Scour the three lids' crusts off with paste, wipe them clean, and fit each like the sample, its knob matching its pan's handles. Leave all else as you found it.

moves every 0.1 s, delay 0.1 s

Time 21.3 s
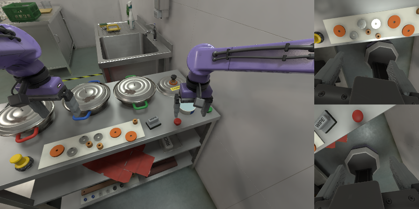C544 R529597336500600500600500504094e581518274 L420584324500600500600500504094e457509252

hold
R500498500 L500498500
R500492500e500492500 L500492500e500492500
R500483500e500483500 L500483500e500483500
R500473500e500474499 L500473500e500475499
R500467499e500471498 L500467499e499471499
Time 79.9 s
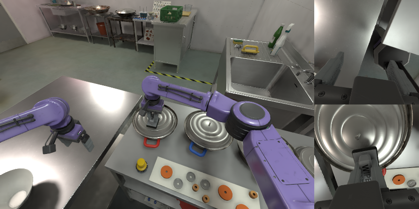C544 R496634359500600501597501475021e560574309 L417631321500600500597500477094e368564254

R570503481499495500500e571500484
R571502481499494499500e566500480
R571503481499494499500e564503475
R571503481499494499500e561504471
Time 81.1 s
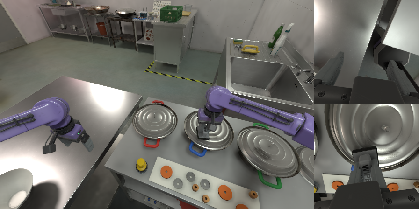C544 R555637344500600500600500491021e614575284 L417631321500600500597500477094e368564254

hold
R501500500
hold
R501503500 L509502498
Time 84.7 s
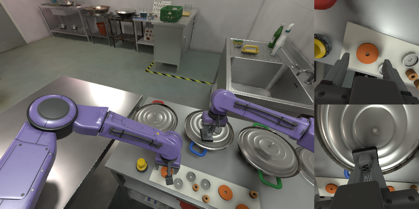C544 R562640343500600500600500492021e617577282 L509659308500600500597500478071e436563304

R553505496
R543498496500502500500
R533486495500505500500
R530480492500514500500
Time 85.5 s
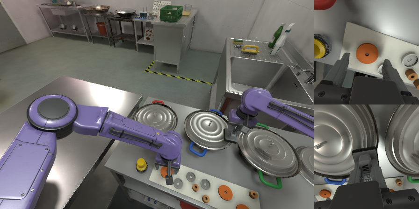C544 R587635338500600501594501465021e626575265 L509658308500600500597500478071e436563303

R553504480499544500500
R550505480499542500500
R545504481500538500500
R535503485500530500500
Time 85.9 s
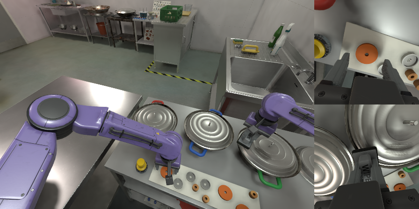C544 R603636332499600500568500427021e630575253 L509659308500600500597501478071e436563303

R522502491
hold
R503500499
R500499500500501499500
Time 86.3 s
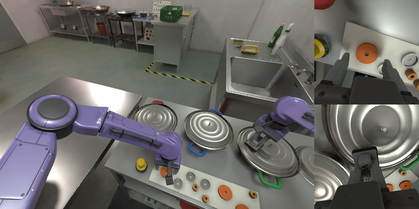C544 R610637329499600500552500414021e631576247 L509659308499600500597501478071e436563303

hold
hold
hold
R500506500 L500511501
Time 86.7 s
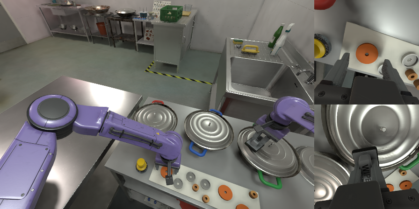C544 R611637329500600500551500414021e631576247 L509658308500600500597501478071e436563303

R500512500 L500522502
R500515500 L500527501
R501513499 L500524501
R506508491 L500516500
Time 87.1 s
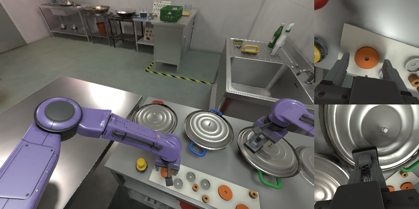C544 R611640329500600500551500414021e631576248 L509664308499600500597501478071e437566304

R512505481 L500510500500500499460e500509501
R521505465e504501462 L500504500500500499460e498506500
R528505454 L501501500500500500460e497503500
R529505453e501500448 L501501500500500500490
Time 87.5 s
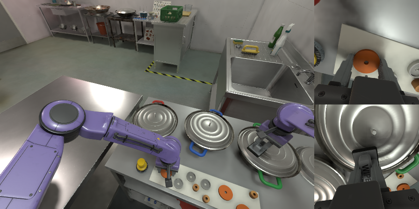C544 R614640323500600500551500414021e632577243 L509667308500600500597500478053e439568304

R525505461 L500498501500500500490
R512505482 L497485501500500500490
R498505504 L492470504e485480497
R484505528 L481457507e472474495
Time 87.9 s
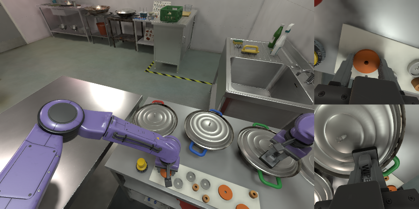C544 R621640313500600500551500414021e632577230 L509666309500600500597500478053e438568304

R474505543 L468454511e460473492
R472505547 L454459516e448474488
R476505539 L444468519e443481485
R489505518 L438477520
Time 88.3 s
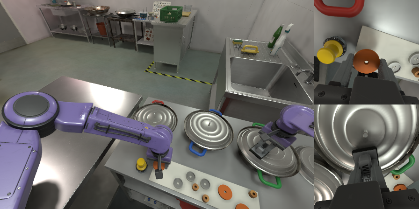C544 R614640324500600500551500414021e632577241 L499652312500600501597500478053e427559303

R503505495 L436483520
R518505472 L434487521e442495475
R527505456 L435488520e445499473
R529505453 L440490518e451502473
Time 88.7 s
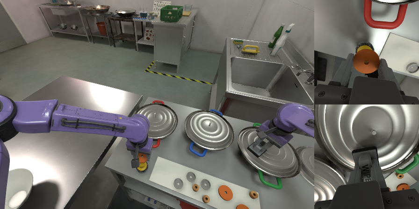C544 R615640323500600500551500414021e632577243 L479646318501600500597499478053e409556296

R524505460 L448491515e462502476
R512505482 L465495511
R498505505 L481498507
R484505529
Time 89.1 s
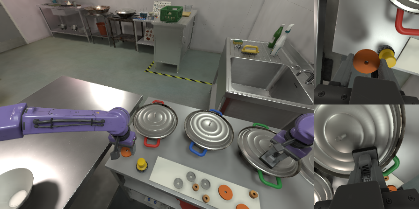C544 R621640313500600500551500414021e632577230 L464644323500600500597500478053e395556289

R475505544
R473505546 L500500502
R477505539
R489505518
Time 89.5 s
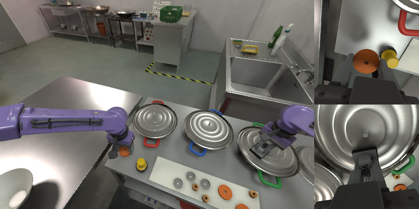C544 R614640324500600500551500414021e632577241 L463644323500600500597500478053e394556288

R503505495
R518505471
R527505456
R529505453
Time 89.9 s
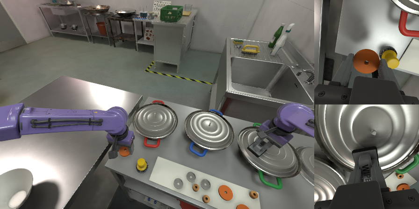C544 R615640323500600500551500414021e632577243 L463644323500600500597500478053e394556287

R525503458500499500500
R516493467500495500500
R508483473500487500500
R501480471500471500500
